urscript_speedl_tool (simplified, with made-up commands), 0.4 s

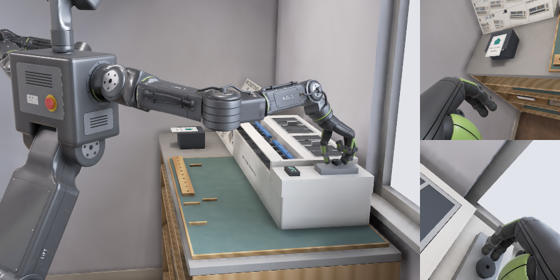R 362 440 1431, -1 100 0, 98 1 19, 34, tips 15 22 124, 24 71 125, 6 71 125, -10 39 64, -21 39 59. L -387 390 1976, 0 100 1, -60 1 -80, 47, tips 15 -16 125, 24 -78 126, 6 -78 126, -10 -40 66, -21 -39 59. Base. Camera 639, 0 26 97, 100 -1 0

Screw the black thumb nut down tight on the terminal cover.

right: speedl(in_tool([-0.001, -0.002, 0.003, 0.02, 0.01, -1.34]), a=5)
right: rq_move(165)
right: set_thumb([0.000, 0.000, 0.000])
right: set_index([0.000, 0.000, 0.000])
right: set_middle([0.000, 0.000, 0.000])
right: set_ring([0.000, 0.002, 0.004])
right: set_little([0.000, 0.000, 0.003])
left: speedl(in_tool([0.000, -0.001, 0.000, 0.00, 0.00, 0.00]), a=5)
left: rq_move(129)
left: set_thumb([0.000, 0.000, 0.000])
left: set_index([0.000, 0.000, 0.000])
left: set_middle([0.000, 0.000, 0.000])
left: set_ring([0.000, 0.000, 0.000])
left: set_little([0.000, 0.000, 0.000])
set_base([0.000, 0.000, 0.000])
